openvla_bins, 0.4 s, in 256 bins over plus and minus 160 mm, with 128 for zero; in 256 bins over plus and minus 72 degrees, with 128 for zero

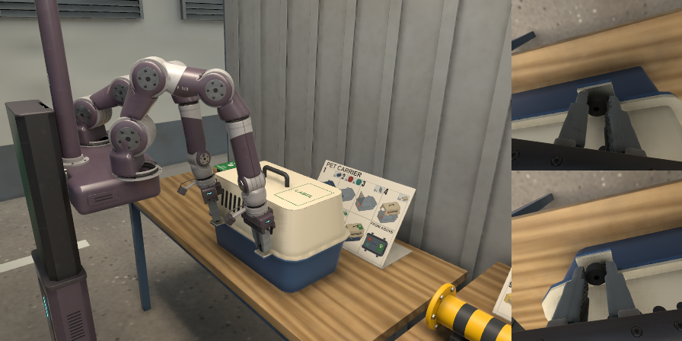R 22 226 1187, 15 88 44, -59 -28 76, 24. L -142 158 1379, 21 90 37, -21 -33 92, 23. Base. Camera 780, 0 -94 -33

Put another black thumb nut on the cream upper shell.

128 131 130 128 128 128 43 128 128 128 128 128 128 37 128 128 128
